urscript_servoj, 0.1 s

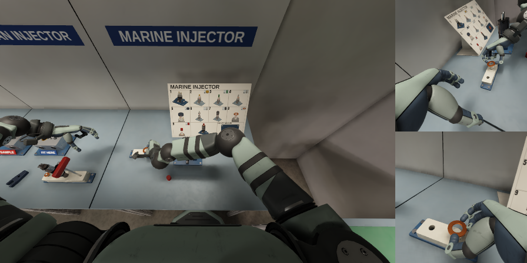R joints 79 -17 65 74 27 46 4, 452 268 50, 6 66 -75, 100 -9 0, 18, tips 14 17 91, 14 59 92, 5 37 58, -8 34 52. L joints 141 62 -11 70 -13 -67 -65, 426 481 168, -26 -36 -90, -82 58 1, 66, tips 12 0 105, 20 -79 106, 5 -79 105, -8 -34 55. Torso joints 774. Base. Head 0 54. Camera 127 5 677, 58 0 -82, 0 -100 0
servoj([1.3757, -0.2965, 1.1361, 1.2999, 0.4681, 0.8010, 0.0705]) # right
rq_move(198) # right
set_thumb([0.014, 0.017, 0.091]) # right
set_index([0.014, 0.059, 0.092]) # right
set_middle([0.005, 0.037, 0.058]) # right
set_ring([-0.008, 0.034, 0.052]) # right
servoj([2.4590, 1.0901, -0.2002, 1.2260, -0.2335, -1.1626, -1.1409]) # left
rq_move(46) # left
set_thumb([0.012, 0.000, 0.105]) # left
set_index([0.020, -0.079, 0.106]) # left
set_middle([0.005, -0.079, 0.105]) # left
set_ring([-0.008, -0.034, 0.055]) # left
set_torso([0.774])
set_base([0.000, 0.000, 0.0000])
set_head([0.0016, 0.9504])

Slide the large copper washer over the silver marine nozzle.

servoj([1.4698, -0.1831, 1.2202, 1.4662, 0.5221, 0.7595, 0.0406]) # right
rq_move(244) # right
set_thumb([0.014, 0.021, 0.090]) # right
set_index([0.015, 0.053, 0.090]) # right
set_middle([0.005, 0.037, 0.056]) # right
set_ring([-0.008, 0.034, 0.050]) # right
servoj([2.4572, 1.0903, -0.2000, 1.2275, -0.2342, -1.1596, -1.1421]) # left
set_middle([0.006, -0.079, 0.105]) # left
set_torso([0.775])
